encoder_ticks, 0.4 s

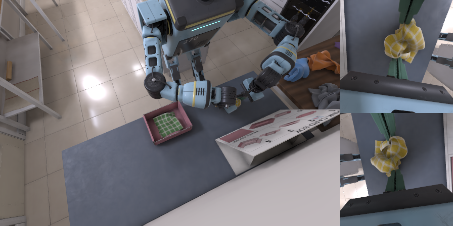R joints 109 24 -83 84 100 -80 -35, 522 -41 65, -19 34 -92, 98 8 -18, 2. L joints 110 22 -84 84 95 -88 -29, 520 60 63, -18 -16 -97, -98 3 18, 2. Torso joints 378. Base. Camera 807 -440 819, -44 13 -89, 39 92 -6
3285,2322,1100,3005,3191,1136,1652,2,3301,2301,1088,3009,3130,1048,1716,2,378,0,0,2048

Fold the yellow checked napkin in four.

3265,2263,1097,2869,3203,1117,1570,0,3289,2262,1071,2882,3148,1043,1628,0,378,0,0,2048
